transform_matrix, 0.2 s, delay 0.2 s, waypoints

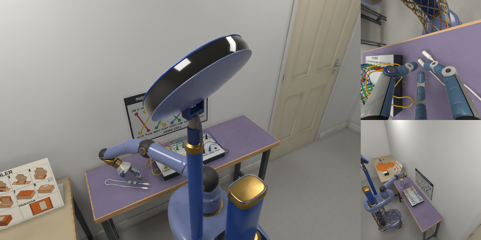R 490 176 63, -52 -48 -71, 52 48 -71, 15, tips 0 -16 147, 13 8 147, -13 8 147. Base. Camera -486 466 1157, 69 -44 -57, -57 -82 -6
matrix: -0.683 0.515 -0.517 0.490 0.730 0.485 -0.482 0.176 0.003 -0.707 -0.707 0.063; gripper: 0.015; thumb: 0.000 -0.016 0.147; index: 0.013 0.008 0.147; middle: -0.013 0.008 0.147
base: 0.000 0.000 0.000

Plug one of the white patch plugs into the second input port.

matrix: -0.638 0.531 -0.558 0.504 0.770 0.440 -0.462 0.177 0.000 -0.725 -0.689 0.057; gripper: 0.026; thumb: 0.000 -0.020 0.147; index: 0.019 0.011 0.147; middle: -0.018 0.010 0.147
